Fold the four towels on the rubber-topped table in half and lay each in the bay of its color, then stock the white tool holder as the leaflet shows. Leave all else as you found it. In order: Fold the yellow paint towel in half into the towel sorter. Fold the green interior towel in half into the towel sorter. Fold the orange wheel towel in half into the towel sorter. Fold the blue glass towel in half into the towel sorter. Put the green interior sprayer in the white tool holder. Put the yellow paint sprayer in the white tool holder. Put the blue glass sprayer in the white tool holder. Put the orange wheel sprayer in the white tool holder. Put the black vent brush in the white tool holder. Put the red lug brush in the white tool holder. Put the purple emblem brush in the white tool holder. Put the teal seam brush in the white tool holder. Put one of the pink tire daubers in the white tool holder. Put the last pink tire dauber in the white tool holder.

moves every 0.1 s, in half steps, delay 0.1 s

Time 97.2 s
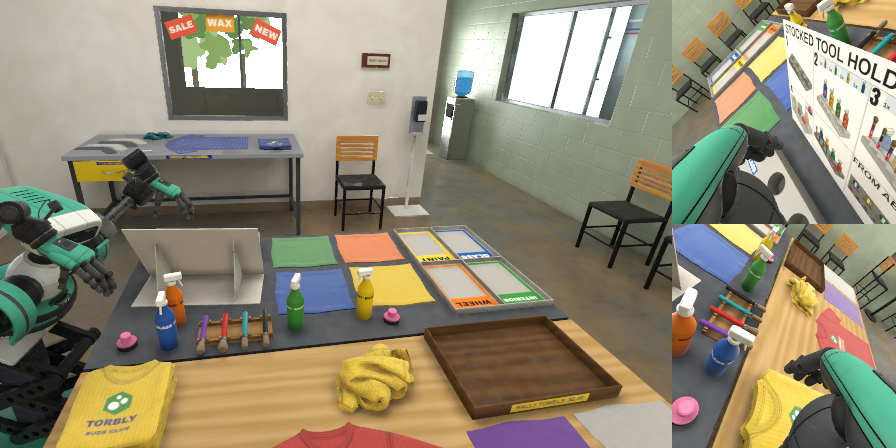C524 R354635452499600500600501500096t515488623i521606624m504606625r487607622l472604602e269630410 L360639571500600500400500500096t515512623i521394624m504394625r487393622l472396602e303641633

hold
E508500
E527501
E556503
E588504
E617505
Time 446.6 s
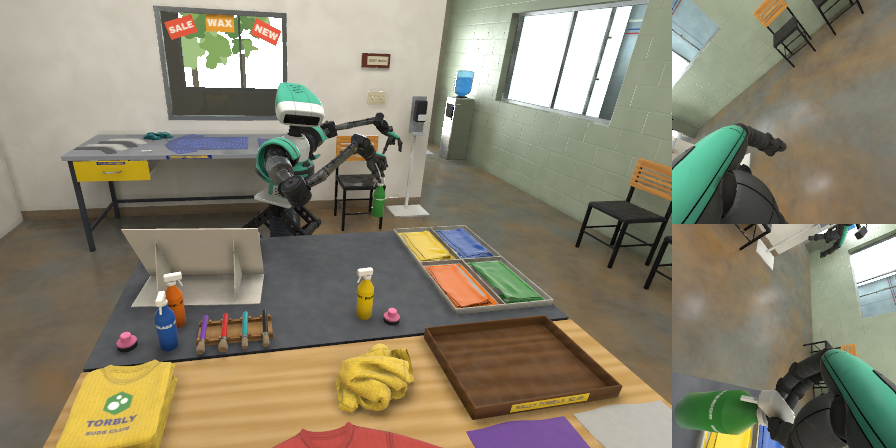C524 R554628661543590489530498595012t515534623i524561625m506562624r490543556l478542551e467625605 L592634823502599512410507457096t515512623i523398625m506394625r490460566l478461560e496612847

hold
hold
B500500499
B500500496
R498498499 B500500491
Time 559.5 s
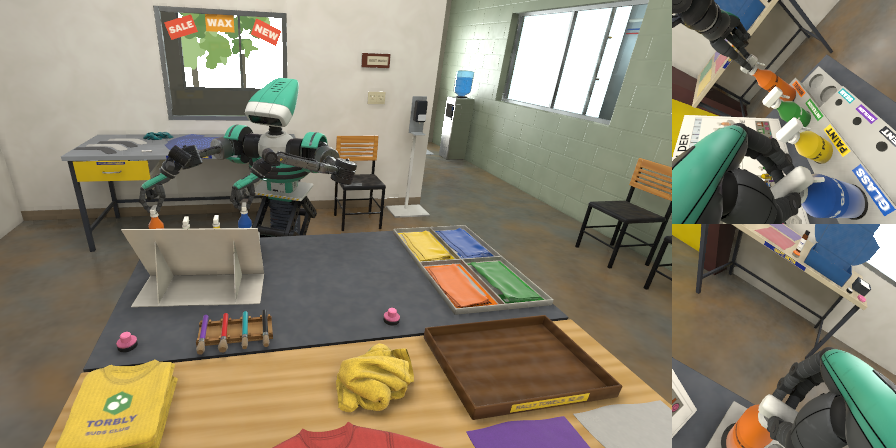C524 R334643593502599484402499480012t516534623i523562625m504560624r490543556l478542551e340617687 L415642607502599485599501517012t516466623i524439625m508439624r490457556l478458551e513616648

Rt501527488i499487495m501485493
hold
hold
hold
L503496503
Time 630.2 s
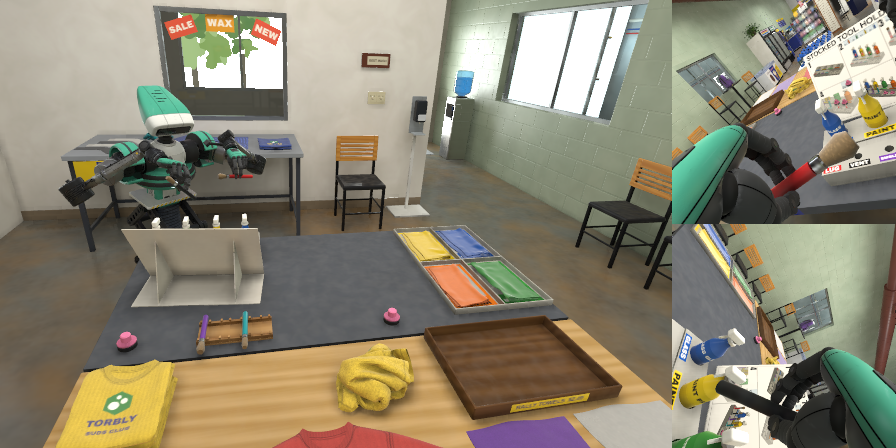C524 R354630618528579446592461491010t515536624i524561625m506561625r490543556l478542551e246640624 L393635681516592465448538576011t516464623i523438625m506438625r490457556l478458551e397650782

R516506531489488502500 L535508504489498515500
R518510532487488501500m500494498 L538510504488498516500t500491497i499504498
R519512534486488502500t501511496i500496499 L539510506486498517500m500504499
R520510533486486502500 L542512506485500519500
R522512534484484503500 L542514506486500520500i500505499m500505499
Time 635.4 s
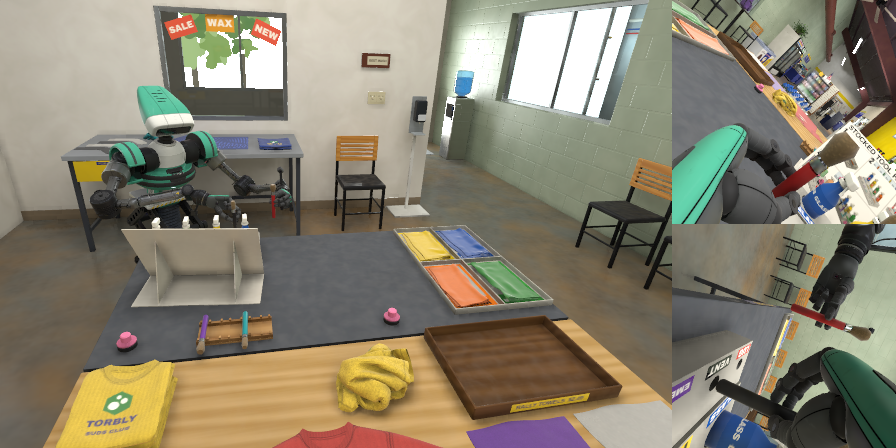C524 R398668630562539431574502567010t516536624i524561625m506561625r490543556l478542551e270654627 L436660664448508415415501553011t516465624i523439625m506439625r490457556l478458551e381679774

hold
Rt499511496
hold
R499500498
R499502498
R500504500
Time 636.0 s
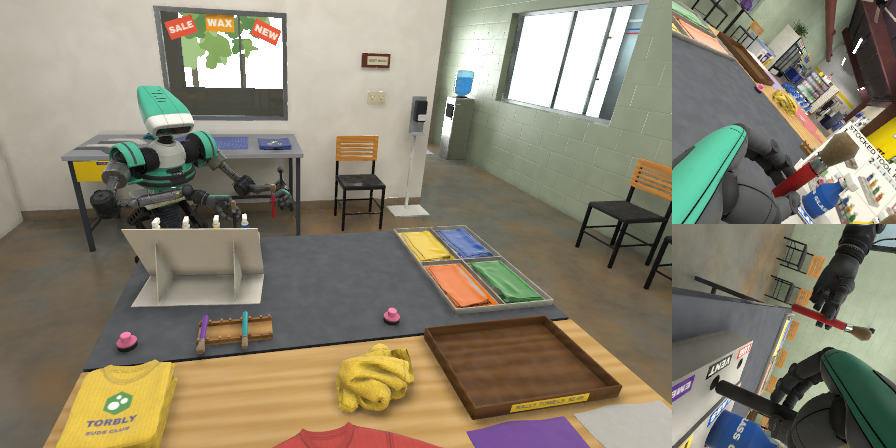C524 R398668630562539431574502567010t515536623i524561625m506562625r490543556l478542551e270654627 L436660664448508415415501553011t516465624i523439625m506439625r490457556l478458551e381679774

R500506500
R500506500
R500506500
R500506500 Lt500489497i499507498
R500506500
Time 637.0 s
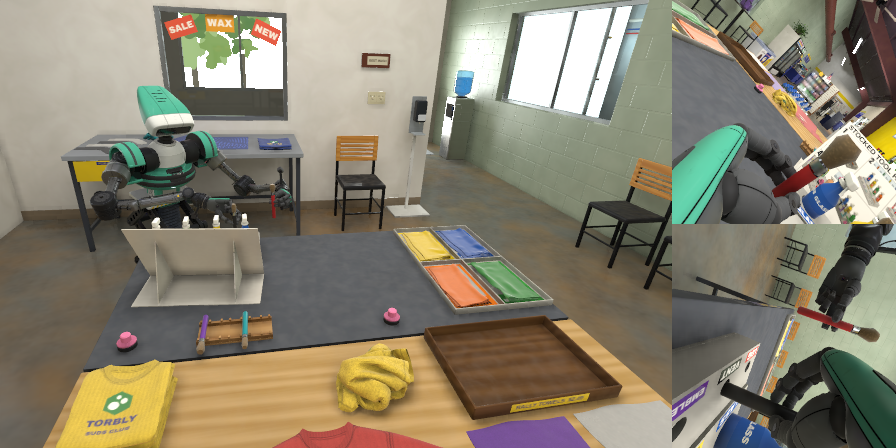C524 R398671630562539431574502567010t515536623i524561625m506562625r490543556l478542551e270655628 L436660664448508415415501553011t515465624i523440625m506439625r490457556l478458551e381679774

R498500501
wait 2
R500500500
hold
R500502500
R500506500
R500508500
R498508501
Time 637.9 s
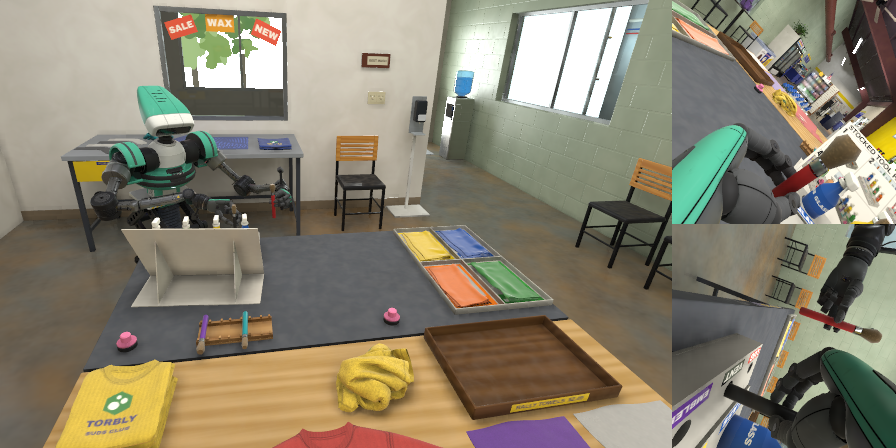C524 R398673630562539431574502567010t515536623i524561625m506562625r490543556l478542551e270656628 L436660664448508415415501553011t515465624i523440625m506439625r490457556l478458551e381679774

R498508501 Lt501488496i499506498m500504499
R500508500t501510497m500493497
R500508500
R498510501
R498510501
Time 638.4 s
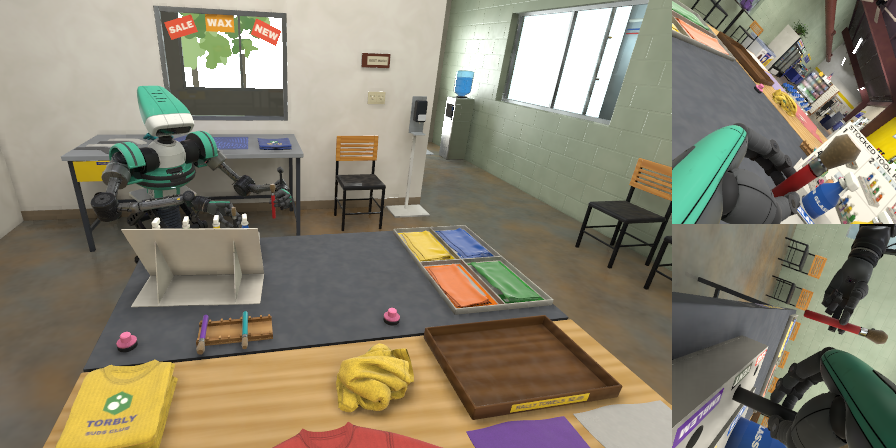C524 R398675630561539431574502567010t516536624i524561625m506561625r490543556l478542551e270657628 L436660664448508415415501553011t515465624i523440625m506438626r490457556l478458551e381679774

R500510500
R500510500
R500510500
R500508500
R500508500
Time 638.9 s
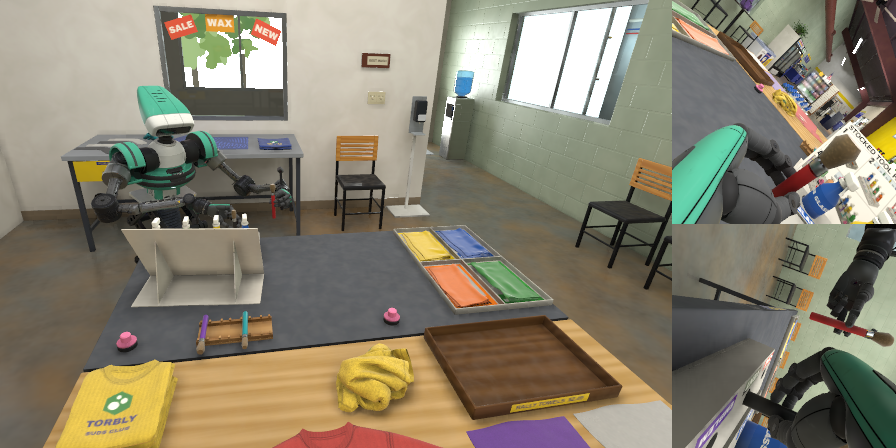C524 R398678630562539431574502567010t516536624i524561625m506561625r490543556l478542551e269659629 L436660664448508415415501553011t515465624i523439625m506438626r490457556l478458551e381679774

R500506500
R498504501
R498504501
hold
R500500500
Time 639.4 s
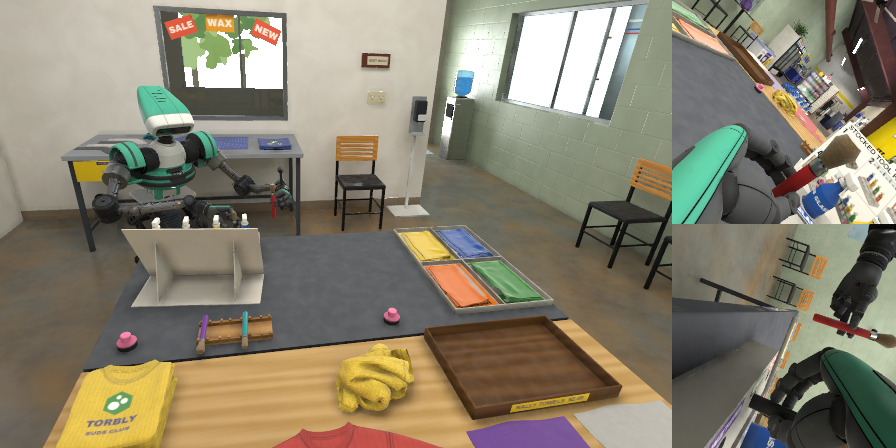C524 R398680630562539431574502567010t516536624i524561625m506561625r490543556l478542551e269659629 L436660664448508415415501553011t515465624i523439625m506438626r490457556l478458551e381679774

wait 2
Rt500505498i499498499m500497498
Rt500501500i500499500m500499500
Rt500499500i500501500m500501500
Rt500499500i500502500m500502500
Rt500498500i500503500m500502500 Lt502489497m500505498
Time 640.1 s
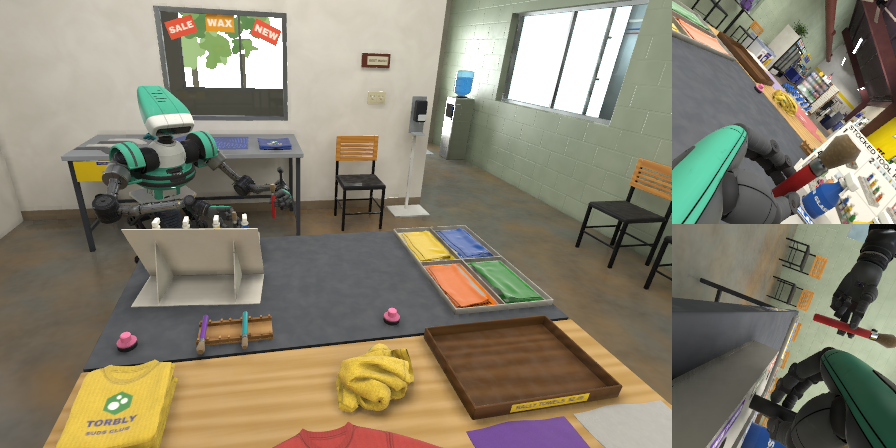C524 R398680630562539431574502567013t516534624i524562625m506563625r490543556l478542551e269660629 L436660664448508415415501553011t515465624i523440625m506438626r490457556l478458551e381679774

Rt500497500i500503500m500503500
Rt500497500m500502500r500499501l500499501
Rt500497500r500499502l500498504
Rt500495500i500503500m500503500r500498506l500499503
Rr500499504l501499505
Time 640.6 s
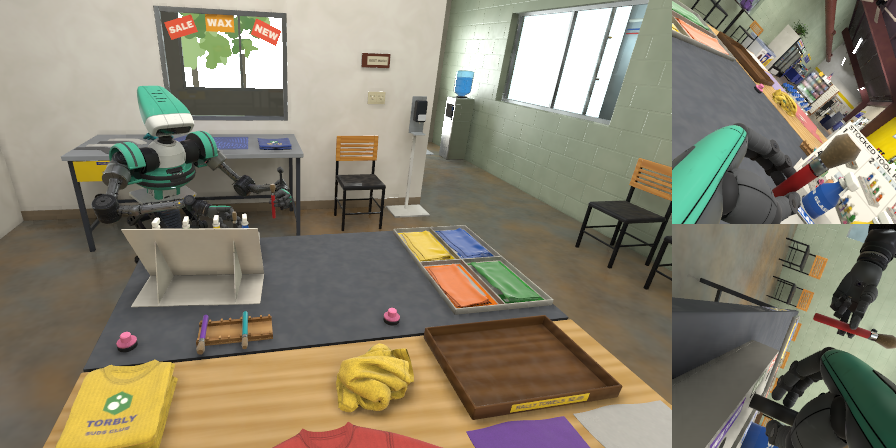C524 R398680630562539431574502567021t515530624i524565625m506566625r490542558l478540554e269660629 L436660664448508415415501553011t515465624i523440625m506438626r490457556l478458551e381679774

hold
Rt500498500r500499503l501499504
Rt500496500i500503500m500503500l500500502
Rr500499503l500500502
Rr500500502
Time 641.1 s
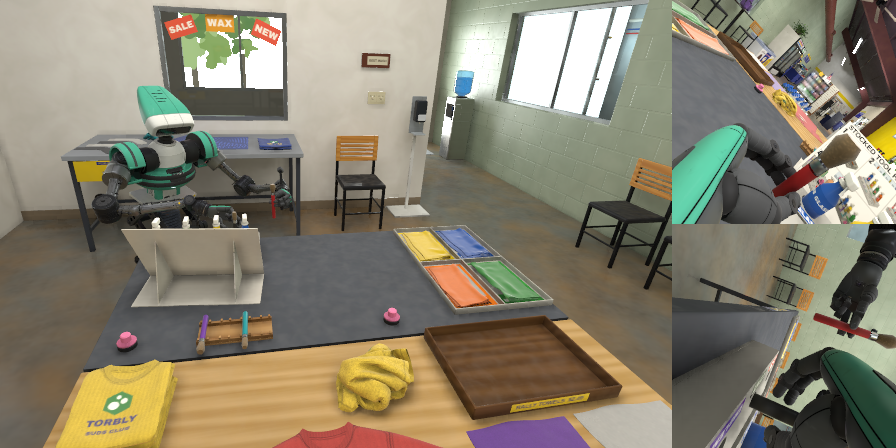C524 R398680630562539431574502567030t515524624i524569625m507570625r490540564l478539559e269660629 L436660664448508415415501553011t515465624i523440625m506438626r490457556l478458551e381679774

hold
R498498501r500501501
R497498503
R495498507
R492496509
R489492515 L499500498
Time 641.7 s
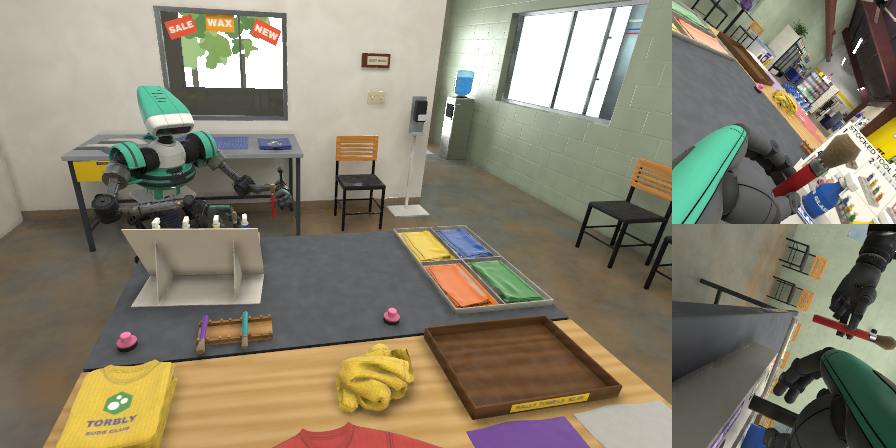C524 R398680631562539431574502567033t515523624i524571625m507571625r490540566l478539560e269660629 L436660664448508415415501553011t515465624i523440625m506438626r490457556l478458551e381679774

R484490522 L497500497
R480490526 L493500492
R477490528 L491498487
R475488527 L489498481500498500500
R474486525 L486498478500496500500
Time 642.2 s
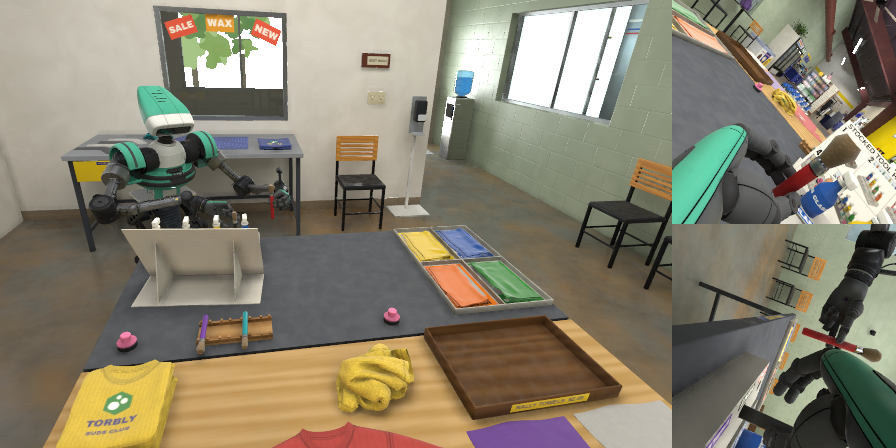C524 R393677637562539431574502567033t515523624i524571625m507571625r490540566l478539560e266660629 L435660662448508415415501553011t515465624i523440625m506438626r490457556l478458551e380680773

R474486522 L482500473503496500500
R476484515 L481500469503496500500
R475482508 L480498467501496502500t502488496e499498493
R474482501502502499500 L478500466501496502500e499498493
R475478498506506498500 L480498467500494500500
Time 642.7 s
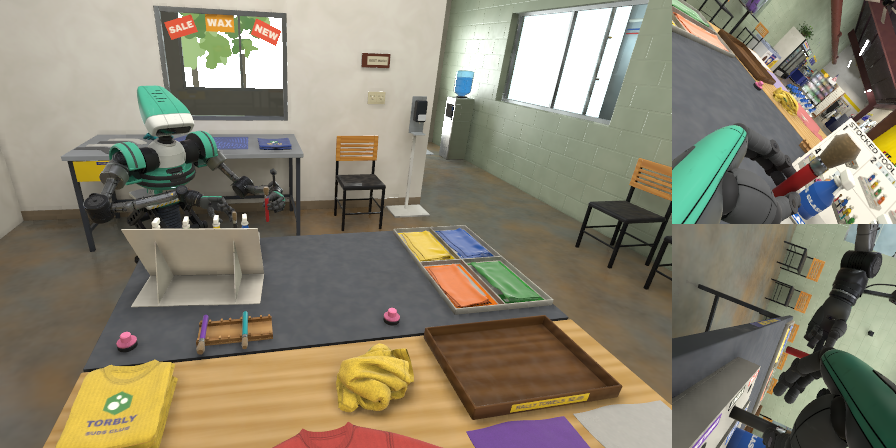C524 R386673641562539431574502567033t515523624i524571625m507571625r490540566l478539560e262659629 L430660654451509413413500549011t516465624i523439625m506438626r490457556l478458551e379680771

R475474498511508498500 L478498466500494500500
R473470497516510497500 L480500465503496500500
R472468495519512497500 L481500466503496500500
R472468495520514496500 L481500469501496502500
R473466494522516494500 L481500472501496502500
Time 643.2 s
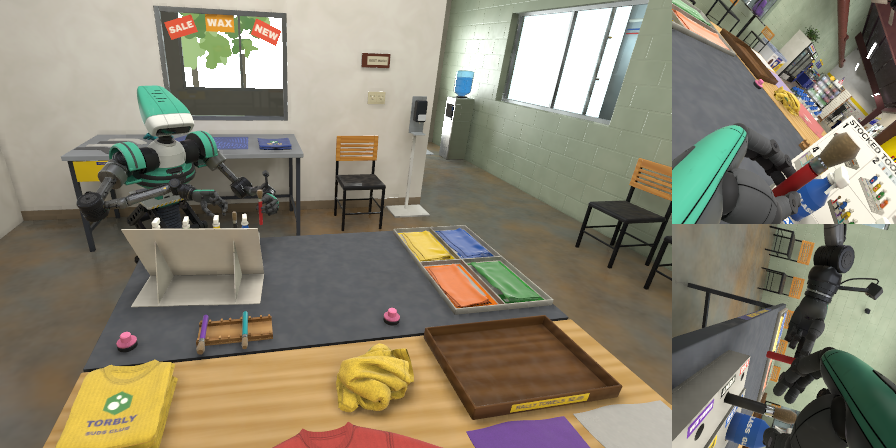C524 R379666641557546431580491560033t515523624i524571625m507571625r490540566l478539560e256657628 L424660645454510411411499546011t516465624i523439625m506438626r490457556l478458551e378680767

R472464492523516493500 L483500475
R472464492524516495500 L487500479500496500500
R472464492523516496500 L490502482
R475464493520516496500e488482495 L490502485500498500500
R474464488520514496500 L491504487503498500500
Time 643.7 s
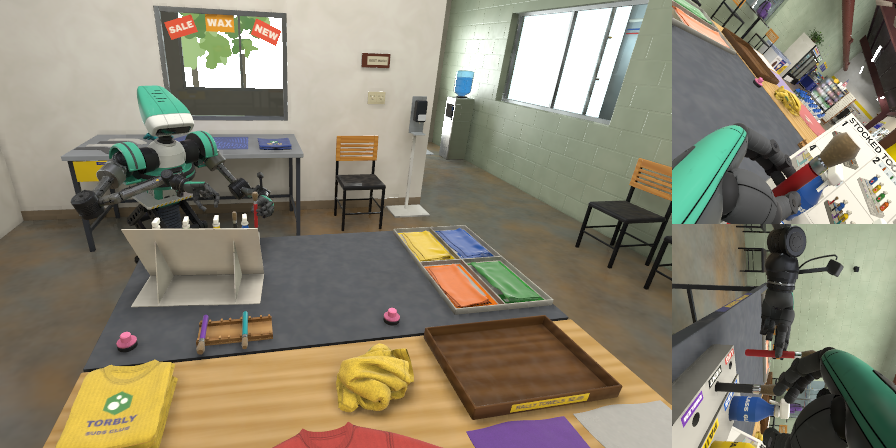C524 R371657639550557435586475544033t515523624i524571625m507571625r490540566l478539560e252655627 L420661639457510410410498543011t516465624i523439625m506438626r490457556l478458551e377680763

R473464484520514496500 L491504487
R472464477520514496500i500501500 L491506487500498500500
R472460468523516496500 L492506488e503498497
R473458460523516496500m500501500 L494508490500498500500e506496500
R472458456523516496500 L495508491
